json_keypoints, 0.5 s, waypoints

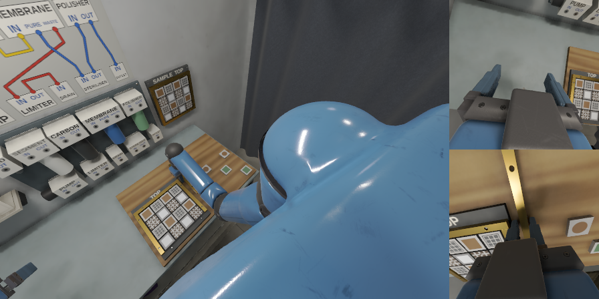R 538 -233 44, 0 0 -100, -1 -100 0, 24. L 491 330 269, 60 0 -80, 0 -100 0, 94. Base. Camera 82 -56 820, 43 -46 -77, -73 -68 0
{"right": {"points": [538.4, -233.8, 164.0, 538.2, -211.4, 44.1, 537.6, -255.6, 44.0]}, "left": {"points": [418.9, 330.2, 364.3, 491.4, 273.1, 268.8, 491.0, 387.1, 268.4]}, "base": [0.0, 0.0, 0.000]}

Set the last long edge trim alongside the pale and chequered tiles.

{"right": {"points": [537.8, -233.0, 157.5, 538.1, -223.4, 37.5, 537.9, -243.6, 37.6]}, "left": {"points": [419.0, 330.2, 364.3, 491.5, 273.1, 268.7, 491.1, 387.1, 268.4]}, "base": [0.1, 0.2, 0.001]}
